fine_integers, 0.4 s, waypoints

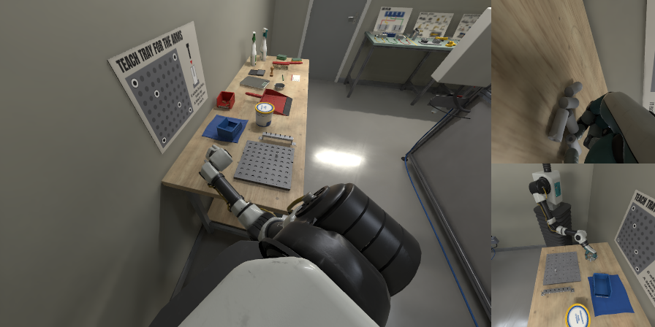R 553 -340 901, 19 -58 -79, 95 31 0, 3, tips 17 33 106, 18 60 108, 7 43 74, -10 40 66, -22 39 60. Base. Head -43 50. Camera 48 -55 1542, 47 -43 -77, -68 -74 0
55255,-33975,90074,14982,20722,-5146,319,1716,3337,10637,1814,5965,10755,656,4347,7373,-957,3978,6633,-2157,3894,5985,0,0,0,-7440,8747

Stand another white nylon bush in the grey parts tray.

55181,-34020,89915,14984,20741,-5180,22,1801,3561,10459,1925,5562,10574,656,4347,7173,-957,3978,6433,-2057,3894,5785,-3,3,0,-7431,8742
